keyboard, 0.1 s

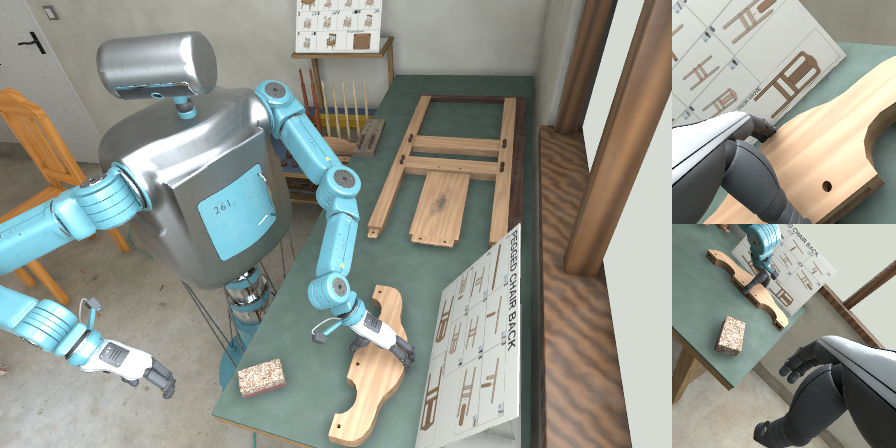R -457 729 419, 0 100 0, 97 0 -25, 64, tips 15 7 124, 21 86 125, 5 86 125. L -9 878 533, 0 100 0, -95 0 31, 96, tips 15 17 120, 21 -111 121, 4 -110 122. Base. Camera 896, -8 65 75, 99 13 0

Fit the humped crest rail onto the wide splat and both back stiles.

L> d1 r1 w4 e1
